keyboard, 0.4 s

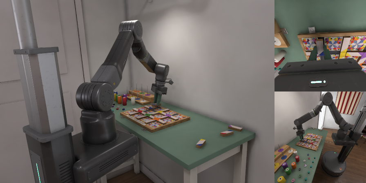R 103 426 1376, -20 98 0, 53 11 -84, 21. Base. Camera 478, -1 24 97, 100 6 0

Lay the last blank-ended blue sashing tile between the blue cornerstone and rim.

> d1 f2 s2 x21
